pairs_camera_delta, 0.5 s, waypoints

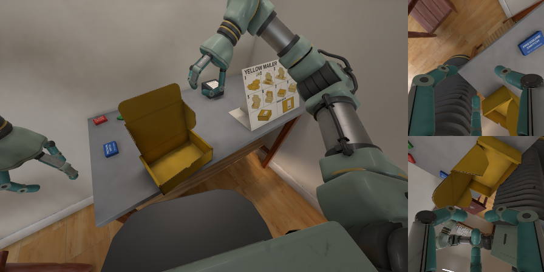R -24 -138 408, -54 78 32, 55 61 -57, 34, tips 0 -25 132, 22 12 132, -22 12 132. L -397 100 363, 0 68 73, -39 -67 63, 77, tips 0 47 146, 40 -23 146, -41 -23 147. Base. Camera 504, 0 -68 -73

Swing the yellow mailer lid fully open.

R: position x=-87 y=-27 z=+29 rotation rx=-1.4 ry=-3.9 rz=-6.3 grip=-11 thumb thumb_x=+0 thumb_y=+6 thumb_z=+1 index index_x=-6 index_y=-3 index_z=+1 middle middle_x=+6 middle_y=-3 middle_z=+1 | L: position x=+0 y=+0 z=+0 grip=+1 index index_x=+0 index_y=+0 index_z=+0 middle middle_x=+0 middle_y=+0 middle_z=+0 | base forward=+0 left=+0 turn_left=+0.0
